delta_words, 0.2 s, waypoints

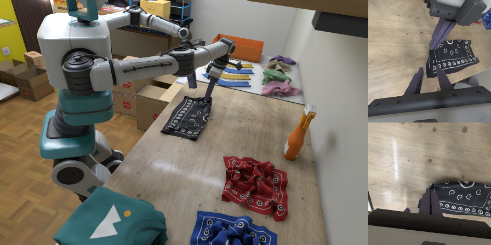R 161 559 1009, -16 99 5, -33 0 -94, 2. L 92 544 1082, 22 81 -54, -40 -43 -81, 40. Base. Camera 1466, 5 58 81, 100 -9 0

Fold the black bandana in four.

R left 4 up 16 near 4 tipaway 1 tipleft 1 close 1 L right 13 down 2 away 1 tipnear 16 ccw 8 tipleft 14 B500500500
